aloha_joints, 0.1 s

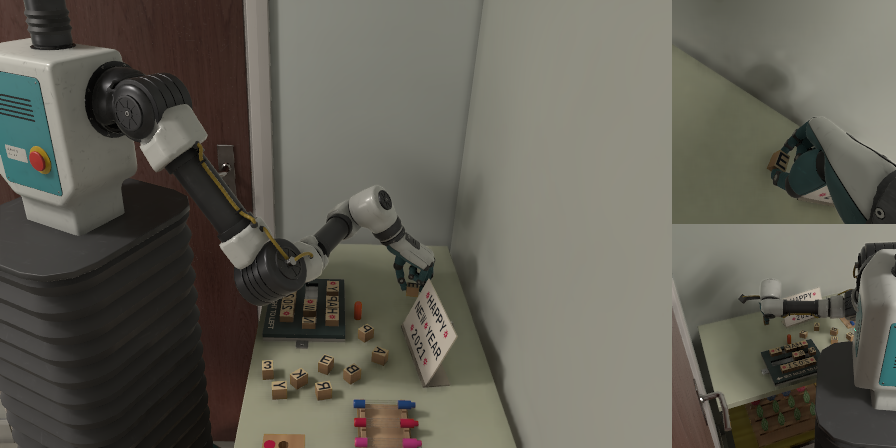R joints -3 39 94 3 -81 76, 376 -540 871, -2 1 -100, 34 -94 -2, 11, tips 15 29 124, 15 66 125, 6 44 67, -10 40 60, -21 41 54. Torso joints 426. Base. Camera -671 -852 1583, 80 39 -46, 45 -89 2
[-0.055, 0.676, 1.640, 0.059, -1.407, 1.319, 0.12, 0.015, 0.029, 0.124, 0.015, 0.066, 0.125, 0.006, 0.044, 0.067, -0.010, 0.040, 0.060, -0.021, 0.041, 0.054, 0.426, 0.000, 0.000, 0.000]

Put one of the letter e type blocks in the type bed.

[-0.073, 0.765, 1.740, 0.239, -1.500, 1.140, 0.00, 0.016, 0.043, 0.120, 0.017, 0.053, 0.121, 0.006, 0.044, 0.066, -0.010, 0.041, 0.057, -0.021, 0.040, 0.053, 0.426, 0.000, 0.000, 0.000]
